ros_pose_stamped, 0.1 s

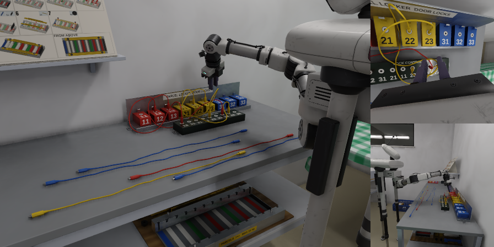R 890 -110 175, 32 -29 -90, 18 -92 36, 24. Base. Camera -209 723 511, 79 -49 -36, -52 -85 0
pose: {position: {x: 0.8899, y: -0.1098, z: 0.1750}, orientation: {x: 0.968, y: 0.119, z: 0.144, w: 0.166}}
gripper: {position: 0.0243}
base: {forward: 0.0000, left: 0.0000, turn_left: 0.000}

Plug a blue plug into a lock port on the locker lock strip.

pose: {position: {x: 0.8628, y: -0.1053, z: 0.1721}, orientation: {x: 0.960, y: 0.189, z: 0.093, w: 0.187}}
base: {forward: -0.0001, left: 0.0000, turn_left: 0.000}
